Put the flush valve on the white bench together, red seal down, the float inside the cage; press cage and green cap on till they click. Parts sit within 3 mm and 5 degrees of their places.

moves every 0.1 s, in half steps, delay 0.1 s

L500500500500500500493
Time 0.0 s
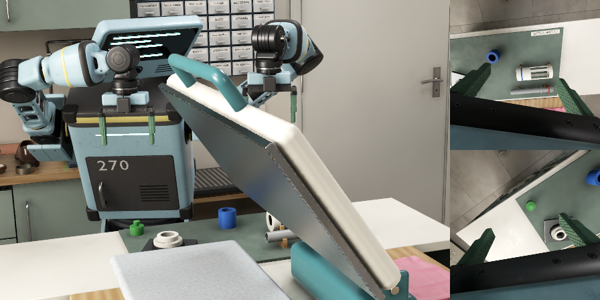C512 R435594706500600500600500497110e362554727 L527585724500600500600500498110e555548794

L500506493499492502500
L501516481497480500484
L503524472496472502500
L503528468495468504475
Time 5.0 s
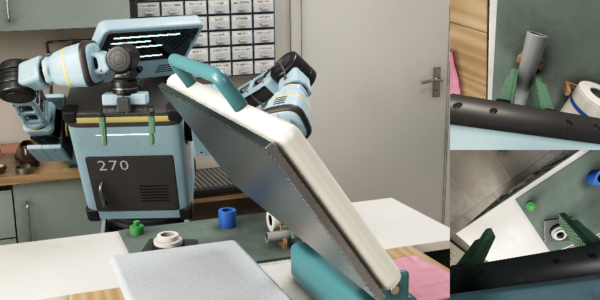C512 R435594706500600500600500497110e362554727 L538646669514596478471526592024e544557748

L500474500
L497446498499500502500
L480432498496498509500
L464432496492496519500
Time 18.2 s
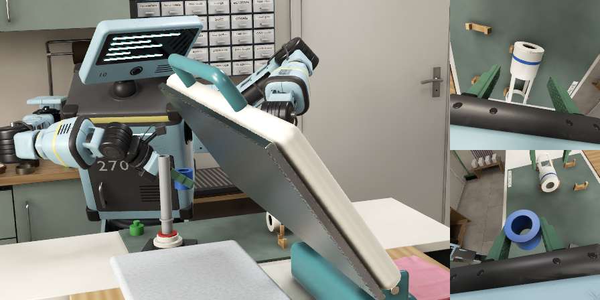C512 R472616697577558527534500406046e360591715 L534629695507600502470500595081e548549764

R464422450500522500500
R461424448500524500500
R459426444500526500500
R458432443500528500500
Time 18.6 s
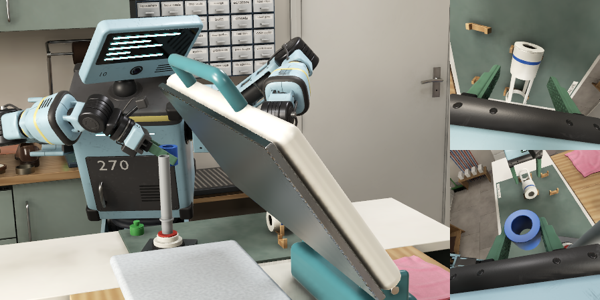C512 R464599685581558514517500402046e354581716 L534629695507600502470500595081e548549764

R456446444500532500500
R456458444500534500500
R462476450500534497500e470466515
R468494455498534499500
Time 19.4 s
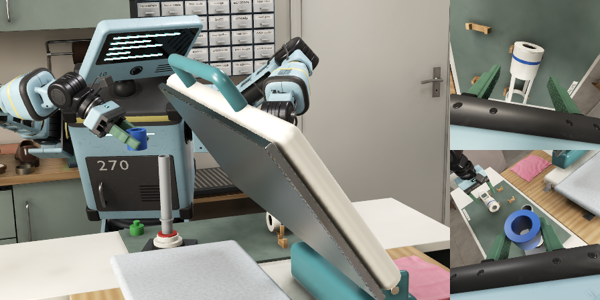C512 R449586666579557479474500403046e343568722 L534629695507600502470500595081e548549764

hold
hold
hold
R522500494
R543502489
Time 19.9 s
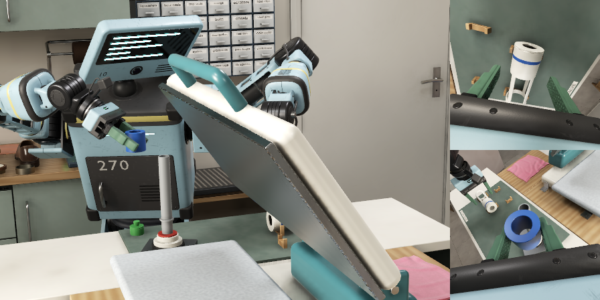C512 R448587664579557477472500404046e343568722 L534629695507600502470500595081e548549764

R555504485
R556502484
R550502484
R541502488498502499500
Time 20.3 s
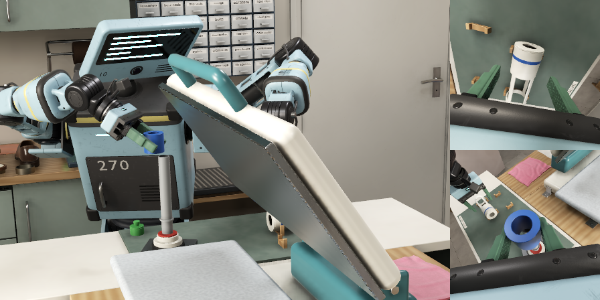C512 R460588661579557477472500404046e355569720 L534629695507600502470500595081e548548764

R525500493
hold
R498500499
hold
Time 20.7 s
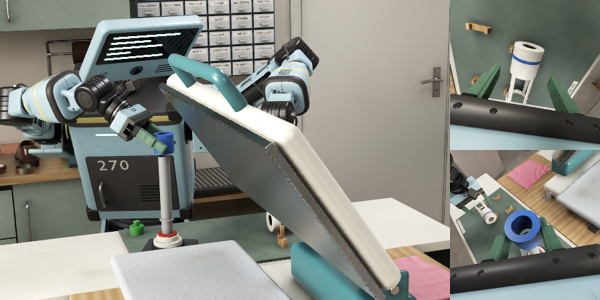C512 R465588660579557476471500404046e361569719 L534629695507600502470500595081e548548764

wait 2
R500502500
R500504500
R500508500
R500510500
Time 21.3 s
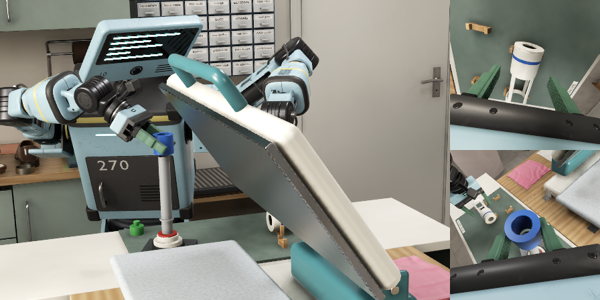C512 R464588660579557476471500404046e361570719 L534629695507600502470500595081e548549764

R500512500
R498512499
R498512499
R500510500
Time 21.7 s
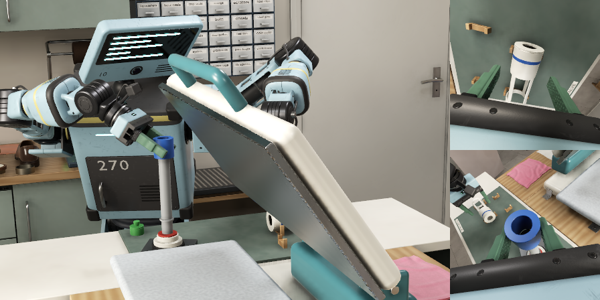C512 R464591660579557476471500404046e360571719 L534629695507600502470500595081e548549764

hold
hold
hold
R500522500 L504526501
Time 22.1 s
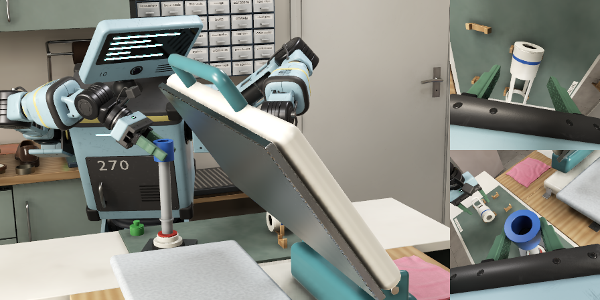C512 R464592660579557476471500404046e360571719 L534629695507600502470500595081e548549764

R500548500 L508550503
R501562498 L509558501
R501562498 L507554500
R500564500 L506550502
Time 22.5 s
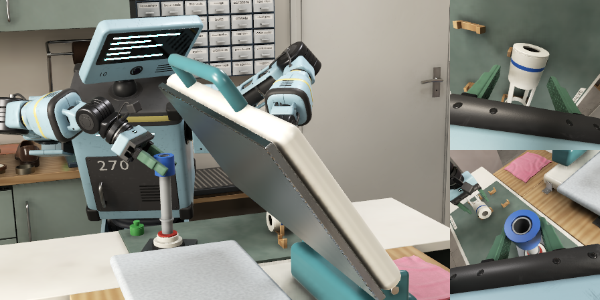C512 R465602660579557476471499404046e358575717 L536639695507600503470500595081e549552762

R499564502 L503540502
R498562499e496524495 L502522501
R498560499
R500554500
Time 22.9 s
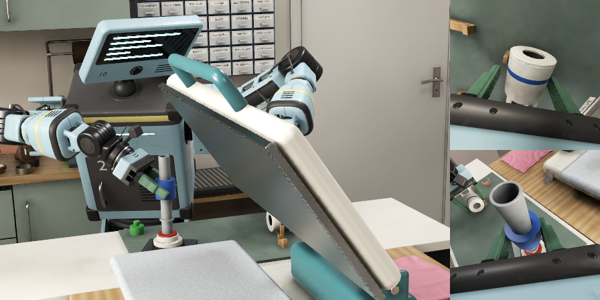C512 R464616660579557476471499404046e357582716 L536647696507600502470500595081e550555759

R500546500
R500538500
R500530500
R500518500
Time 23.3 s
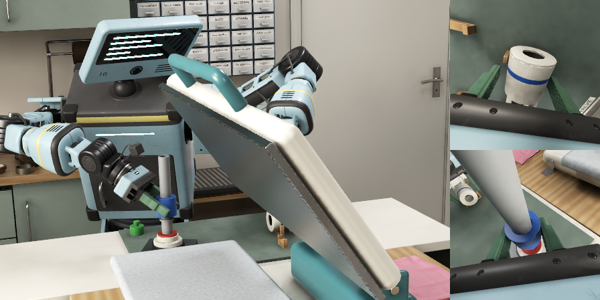C512 R464625660579557476471499404046e357587715 L536647696507600502470500595081e550555760

hold
hold
R500500500500500500526 L500500500500500500460
L500500500500500500460
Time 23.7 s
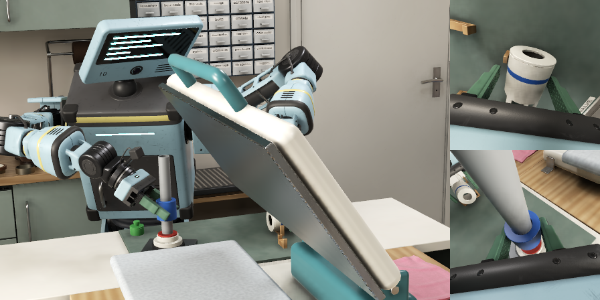C512 R464627660579557476471500404046e357588715 L536647696507600502470500595081e550555760

L500500500500500500460
L500500500500500500460
L500500500500500500490
L500500500500500500490
L500500500500500500490
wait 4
R478498506 L500476500
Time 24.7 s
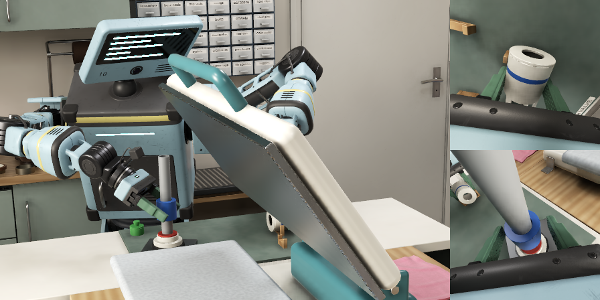C512 R464627660579557476471499404072e357588715 L536647696507600502470500595057e550555760

R453494513 L497448498499500502500
R438490522 L485428494495498507500
R432492530502496501495 L473424490491494513500
R437498546500486503500 L460432484486492520500
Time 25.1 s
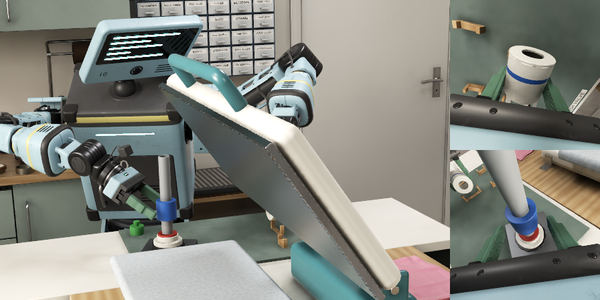C512 R458626662579556476471499404072e348586716 L536639695505600501470500595057e550552764

R442506564501476506496 L451442479483492527500
R448512576503470507500 L446446479482490529500
R452516581501466508500e444516519 L446446479482490529500
R455516583500466507500 L446446479481490530500
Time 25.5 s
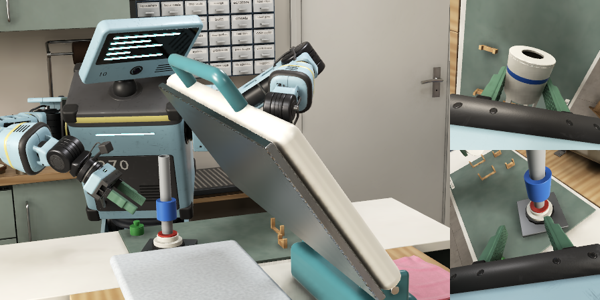C512 R443627676580559488486499401063e332588720 L525623691486598488463506593057e553552770

R456514582500466507500 L445444478481490530500
R464512568503472507500 L446444476481490530500
R472510549502478504500 L447444477481490530500
R486506527500488503500 L447444477482492529500
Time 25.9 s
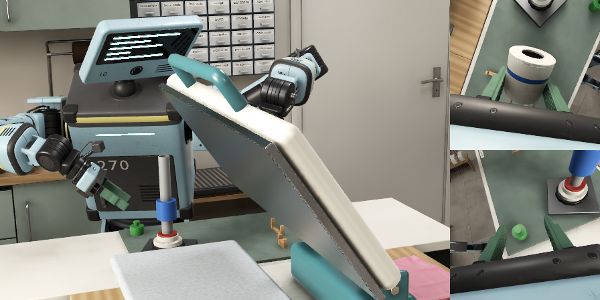C512 R434630691577563505507499400063e323591724 L514612687469591474455510589057e556555774

L447442477482492529500
L448442480481490530500
L448442480481490530500
L448442480481490530500
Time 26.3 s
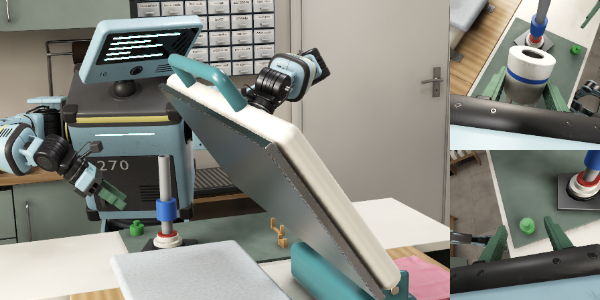C512 R431631696576564511514500401063e321592725 L501598681450575457445511583057e558557776

L449442478481490530500
L449442478480490528500
L449442478480490528500
L450440481481490530500
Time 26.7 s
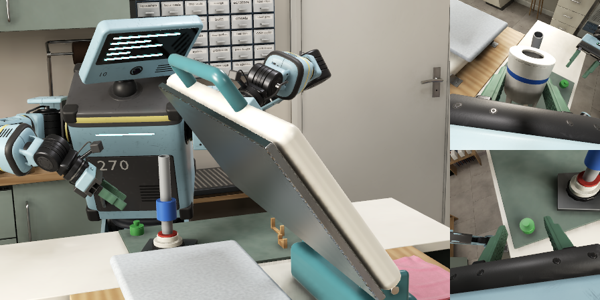C512 R431631696576564511514500401063e321592725 L489585676440555443437510577057e558557776

L450440481481490530500
L451440479481492530500
L452442481482492529500
L452442478482490529500
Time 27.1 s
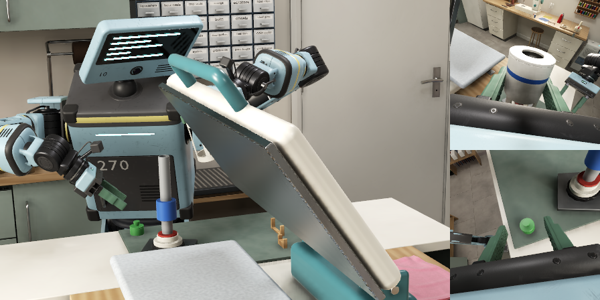C512 R431631696576564511514500401063e321592725 L479573672435535433430507571057e556555774

L448446473480490528500
L446466462486494520500
L449488454493496510500
L457500454498498506500
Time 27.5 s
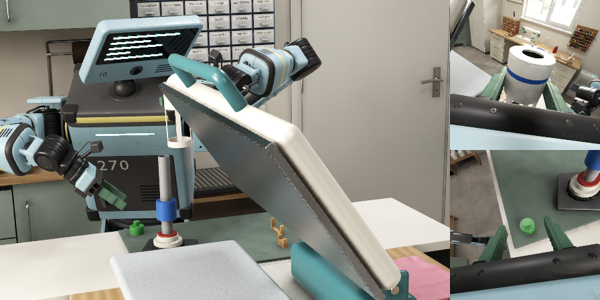C512 R431631696576564511514500401063e321592725 L468561666435511425425501566057e549549767

L465504463
L482504480
hold
hold
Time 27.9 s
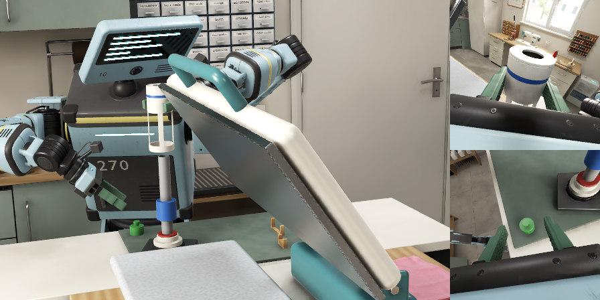C512 R431631695576564511514500401063e321592725 L459561657435507424424499565057e542546758

hold
L502520501498500499500
L504544501
L504562501
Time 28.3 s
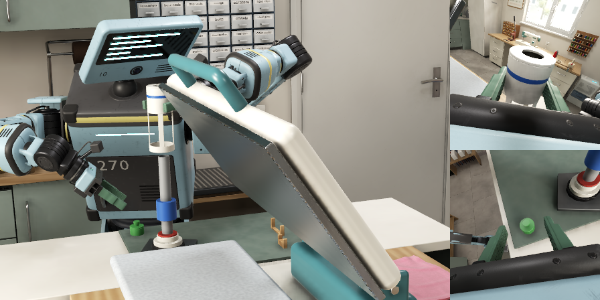C512 R431631696576564511514500401063e321592725 L459561657435507424424500565057e543547758

L502572501
L502576501
L500574500
L500564500
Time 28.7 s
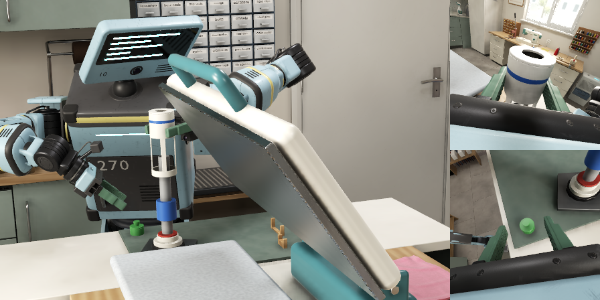C512 R431631696576564511514500401063e321592725 L460576657435507424424501565057e545553754

L500548500
L500526500
hold
hold
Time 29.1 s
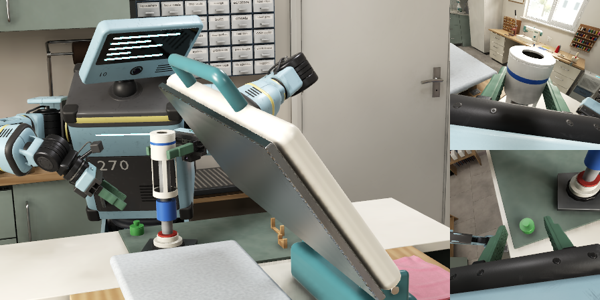C512 R431631696576564511514500401063e321592725 L460589657435507424424501565057e546558750

hold
L500504500497500500500
L500510500496500499500
L500514500
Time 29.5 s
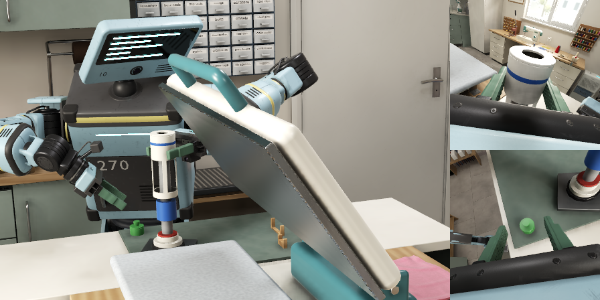C512 R431631696576564511514500401063e321592725 L460589657435507424424501565057e546558750

L500520500
L500530500
L500538500
L500538500
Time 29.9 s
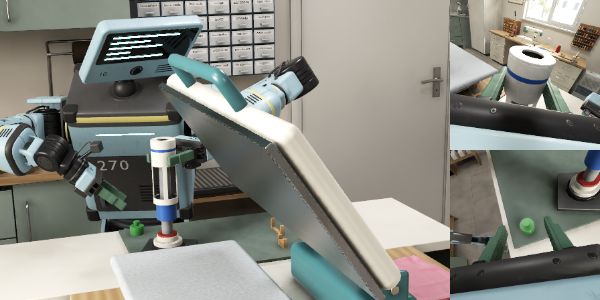C512 R431631696576564511514500401063e321592725 L460593657435506424424502565057e546560748

L500530500
L500518500
hold
hold
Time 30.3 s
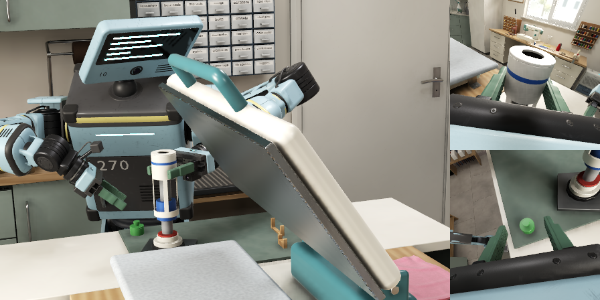C512 R431631696576564511514500401063e321592725 L460601657435506424424502565057e546564746

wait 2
L501502498
L500506500
L500508500502500501500
L500512500
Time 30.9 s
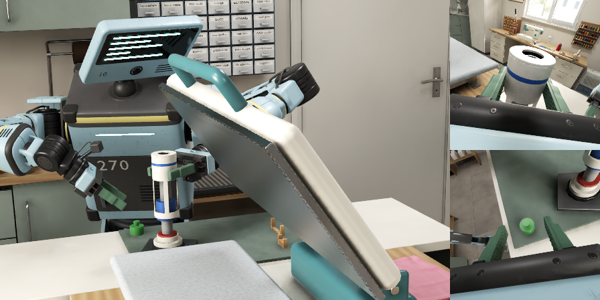C512 R431631696576564511514500401063e321592725 L460601657435506424424502565057e546564746

L500516500
L500524500
L500530500
L500530500
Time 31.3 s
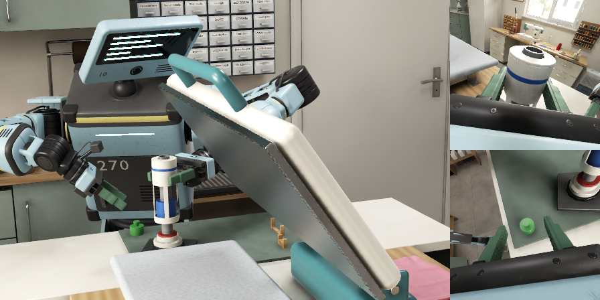C512 R431631696576564511514500401063e321592725 L460605657435506424424502565057e546566744

L502524501
L500518500
L500510500e504512498
L500504500e506514499
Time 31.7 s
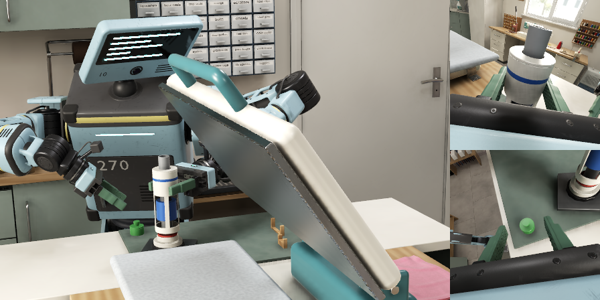C512 R431631696576564511514500401063e321592725 L460611657435506424424502565057e546569743

hold
hold
hold
L500506500
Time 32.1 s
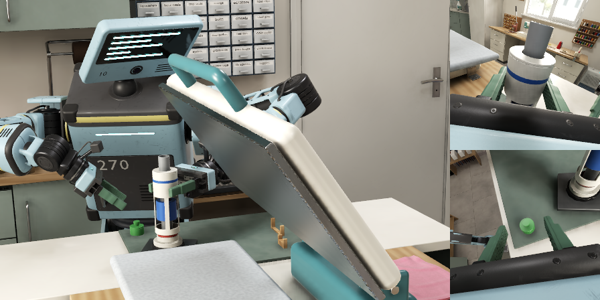C512 R431631696576564511514500401063e321592725 L460611657435506424424502565057e547571743

L500512500
L501510498
L502504497
L503502502
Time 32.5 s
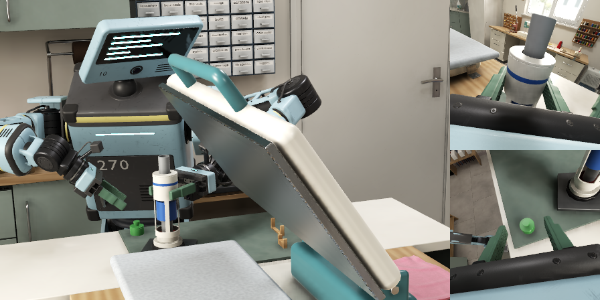C512 R431631696576564511514500401063e321592725 L460613657435507424424502565057e547572742

L501502506
L497502505
L492504501
L492504497
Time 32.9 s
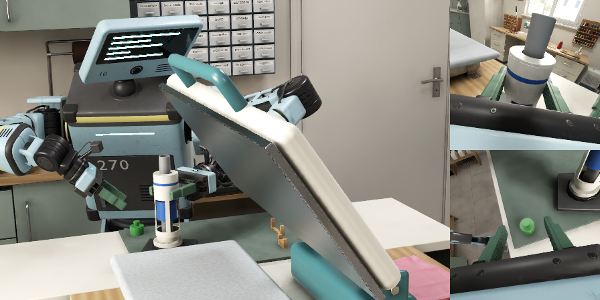C512 R431631696576564511514500401063e321592725 L460613657435506424424502565057e547572742

L497502493
L503498495
L507498497
L503502502
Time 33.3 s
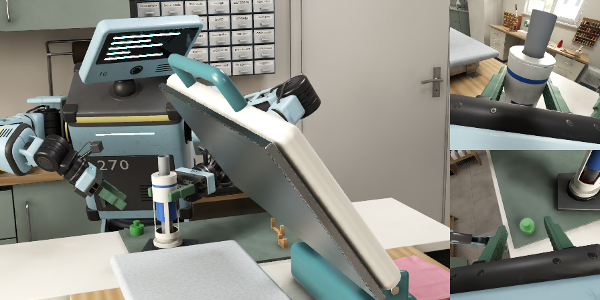C512 R431631696576564511514500401063e321592725 L460614657435507424424501565057e547572742

L500506503
L499504502
hold
hold
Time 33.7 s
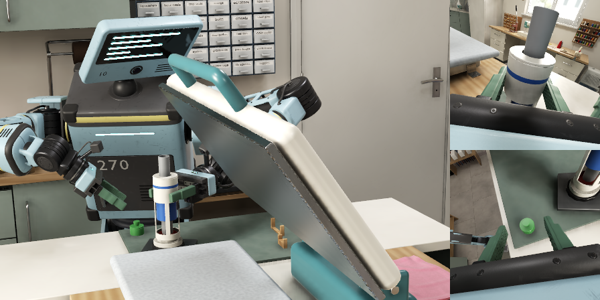C512 R431631696576564511514500401063e321592725 L460614657435506424424501565057e547573742

L499508502
L499514502
L500518500501500498500
L500518500504500498500
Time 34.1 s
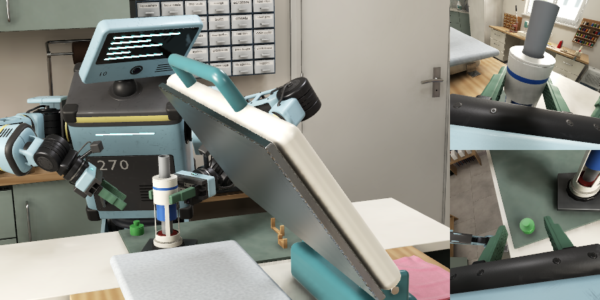C512 R431631696576564511514500401063e321592725 L460616657435506424424502565057e547574741

L500524500
L500528500505500496500
L501532498
L500532500507500497500
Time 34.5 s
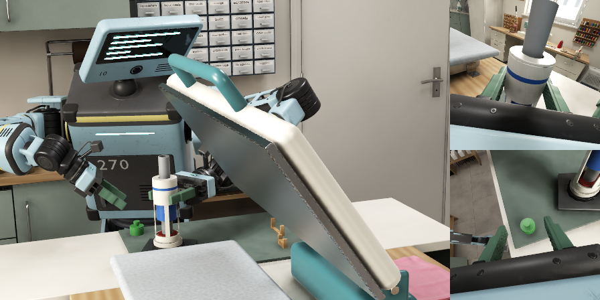C512 R431630696576564511514500401063e321592725 L460616657435506424424503565057e547574741

L500532500
hold
hold
R506522499 L500520500505500496500
R512544501 L500510500503500500500
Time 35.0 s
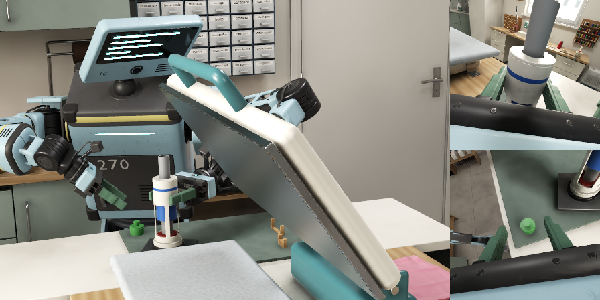C512 R431631696576564511514500401063e321592725 L460616657435506424424502565057e547574741

R516554502 L500502500
R516550502 L500496500
R520546502 L500494500
R524538505e523512489 L500492500
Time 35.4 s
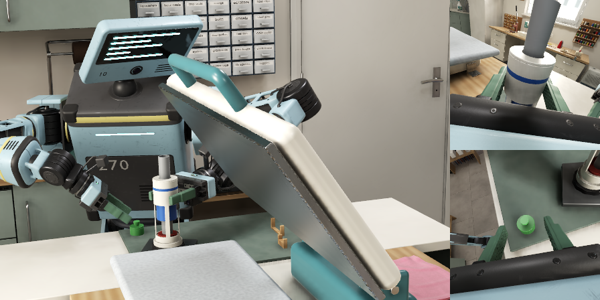C512 R434640696576564511514500401063e324597723 L460616657435506424424502565057e547574741

R524532505e519508491
R522526504e521510491
R512514501e511506495
R503504502
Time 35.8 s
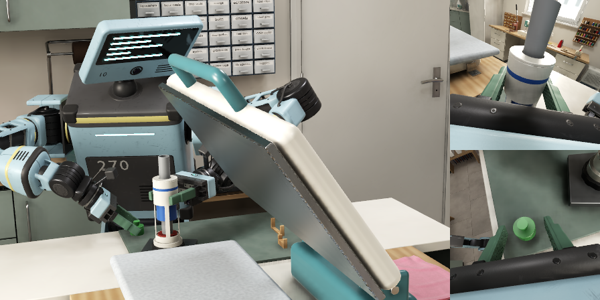C512 R440649697576564511514500401063e328600721 L460616657435507424424502565057e547574741

hold
hold
L499496502
R499500502500500500460 L499498502499500502525
R499500502500500500460 L499500502
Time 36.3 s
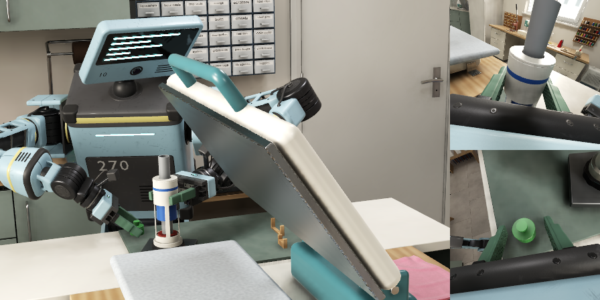C512 R440649697576564511514500401063e329600721 L460616657435507424424501565057e547574741

R500500500500500500460
R500502500500500500460
R500502500500500500465
hold
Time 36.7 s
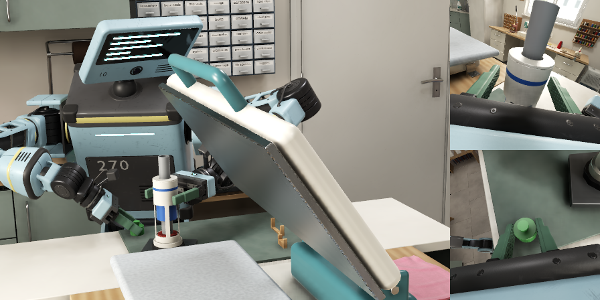C512 R440649697576564511514500401035e329600721 L460616657435506424424501565082e547574741

hold
hold
hold
R500476500 L516494519
R500448497 L533488536
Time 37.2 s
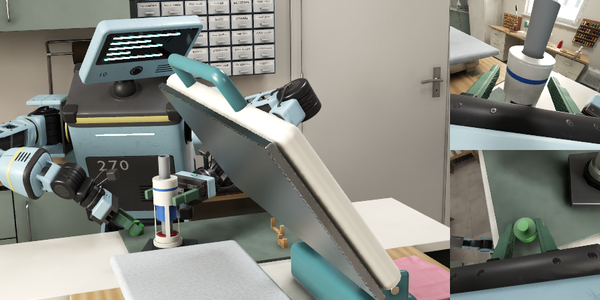C512 R440649697576564511514500401035e329600721 L460616657435506424424501565082e547574741

R506424482500506500500 L544484549
R512414467500514500500 L548482554
R517410453500518500500e520440497 L550476558
R520410445500520500500e525440496 L551472559498500499500
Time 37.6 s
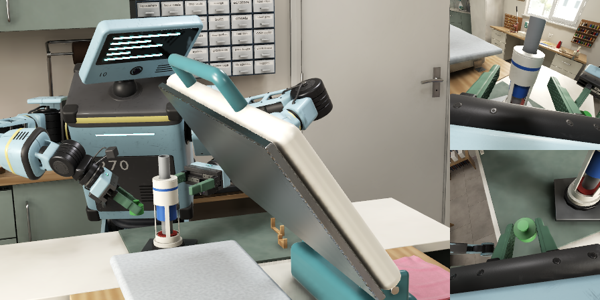C512 R442632692576564505507500400035e329592721 L470612669435506424424501565082e557576754

R520410445500520500500 L543476550
R521408444500522500500 L532480538
R519410442500522500500 L516490519
R519410442498522499500
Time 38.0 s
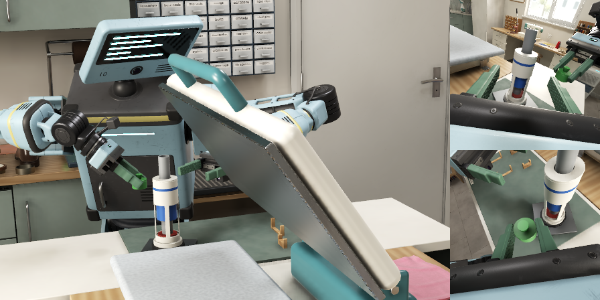C512 R446611679576565493491500400035e336579720 L479607679435506424424502565082e566582772

R518412444500522500500e543446506 L498500499
R518414447500520500500e547450507
R517428456498516499500e543460506
R512450467498514499500e531474505
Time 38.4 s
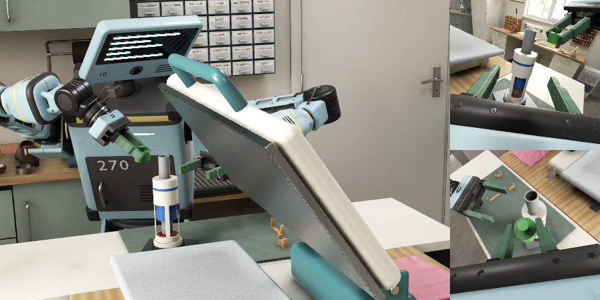C512 R449594668574565483477500403035e346568721 L478607679435506424424502565082e567583773

R504472481e518486503 L500500500
R502492494500502500500
hold
hold
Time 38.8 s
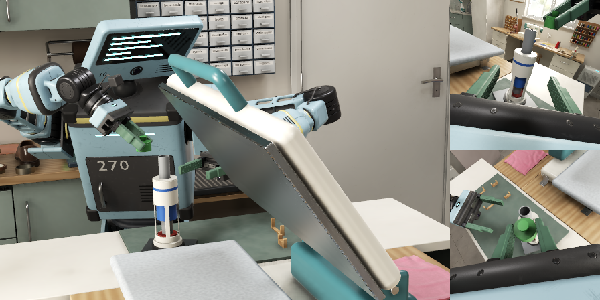C512 R451587664573564478471500404035e350565722 L478607679435506424424502565082e567583773

R523502492
R546504484
R556506484
R549504483
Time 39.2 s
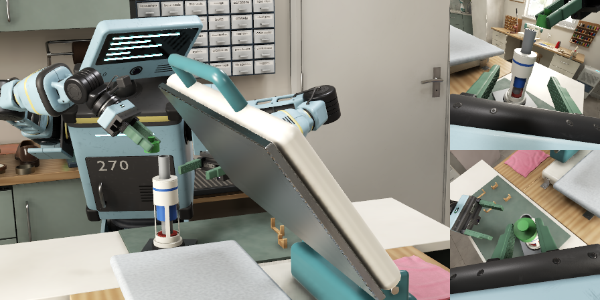C512 R458588662573564478472500404035e356565721 L478607679435506424424502565082e567583773

R529502491
hold
hold
hold
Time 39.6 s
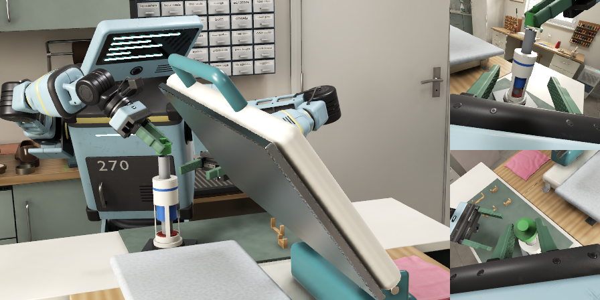C512 R463588660573564478472500404035e364567720 L478607679435506424424502565082e567583773

R501502498
R501504498502500501500
R500506500
R500508500
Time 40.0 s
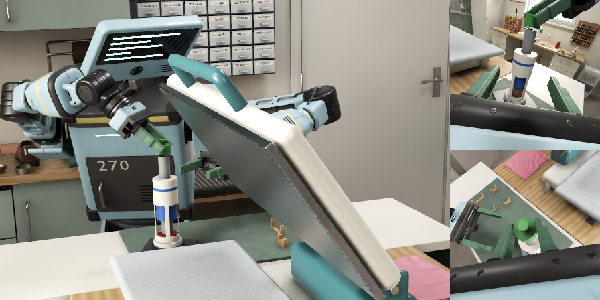C512 R463589660573565478471500404035e364567720 L479607679435506424424502565082e567583773

R498512499
R498514499
R500514500
R500514500
